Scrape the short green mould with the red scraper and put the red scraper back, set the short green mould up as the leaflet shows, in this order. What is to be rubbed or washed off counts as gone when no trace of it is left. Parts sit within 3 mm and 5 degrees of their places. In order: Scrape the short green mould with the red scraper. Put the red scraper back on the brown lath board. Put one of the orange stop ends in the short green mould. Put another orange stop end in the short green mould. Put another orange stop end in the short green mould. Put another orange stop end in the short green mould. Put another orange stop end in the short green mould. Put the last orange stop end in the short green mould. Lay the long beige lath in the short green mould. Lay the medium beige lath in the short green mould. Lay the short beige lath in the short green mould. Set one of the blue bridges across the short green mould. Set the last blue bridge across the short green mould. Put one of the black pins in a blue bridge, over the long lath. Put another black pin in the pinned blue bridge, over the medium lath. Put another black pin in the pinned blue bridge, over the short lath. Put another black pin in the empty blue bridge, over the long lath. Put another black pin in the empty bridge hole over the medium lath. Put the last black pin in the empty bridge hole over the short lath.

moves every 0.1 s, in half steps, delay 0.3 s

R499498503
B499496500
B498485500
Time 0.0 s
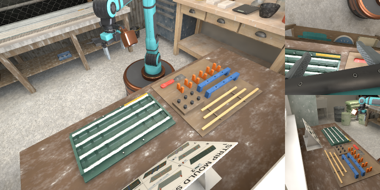C548 R452612431500600500558500581110

B495469500
B493454500
B491443499
B491438499
B491437499
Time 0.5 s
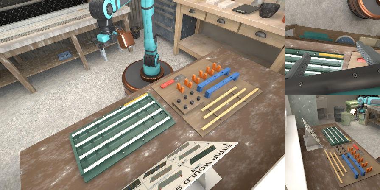C548 R447612426500600500558500581110

R501496504 B491441500
B492449500
B494461500
B497477500
hold
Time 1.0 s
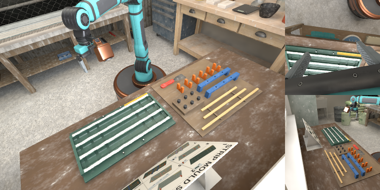C548 R425612404500600500559500581110

hold
hold
hold
hold
hold
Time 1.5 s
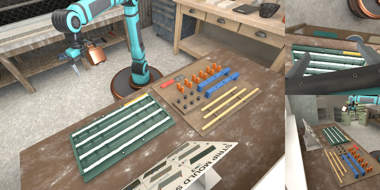C548 R420612399500600500558500581110

hold
R528508510500492494460
R559520517499484487460
R597532526499472481460
R621540533499466475470
R635546536500462472500
